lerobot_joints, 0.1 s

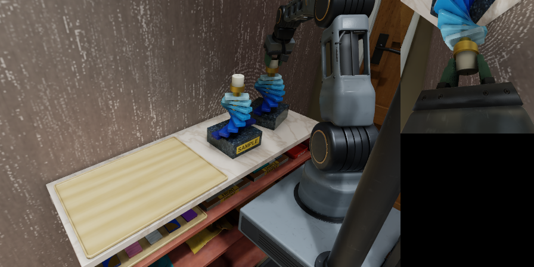R joints 37 23 86 4 48 -8, 514 -327 264, 34 -19 -92, 51 86 1, 39. Torso joints 451. Base. Camera -124 563 581, 66 -53 -53, -63 -78 -1
{"j1.pos": 36.8, "j2.pos": 22.9, "j3.pos": 85.6, "j4.pos": 3.9, "j5.pos": 48.5, "j6.pos": -8.2, "grip.pos": 42, "t1.pos": 451.2, "forward.pos": 0.0, "left.pos": 0.0, "turn_left.pos": 0.0}

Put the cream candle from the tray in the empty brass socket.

{"j1.pos": 36.8, "j2.pos": 22.9, "j3.pos": 85.6, "j4.pos": 3.9, "j5.pos": 48.5, "j6.pos": -8.2, "grip.pos": 53, "t1.pos": 451.2, "forward.pos": 0.0, "left.pos": 0.0, "turn_left.pos": 0.0}
